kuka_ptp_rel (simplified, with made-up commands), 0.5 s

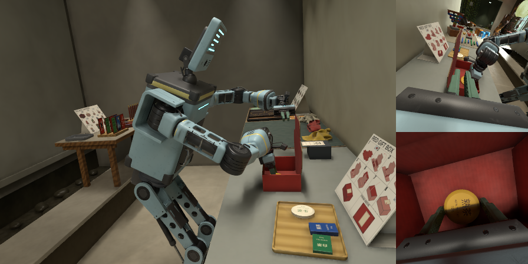R joints 85 11 -82 96 46 -91 78, 473 15 17, 26 1 -97, 6 -100 0, 85. L joints 109 64 -93 92 -16 56 -90, 530 220 250, 8 -96 -26, -100 -8 0, 11. Torso joints 421. Base. Camera 535 -1249 546, -31 93 -22, 95 29 -11

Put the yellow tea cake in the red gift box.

R: PTP_REL {A1 1.44, A2 0.08, A3 1.71, A4 1.94, A5 1.63, A6 -2.72, A7 0.27}
R: GRIP(87.3)
L: PTP_REL {A1 0.02, A2 0.04, A3 0.00, A4 0.09, A5 -0.02, A6 -0.04, A7 0.02}
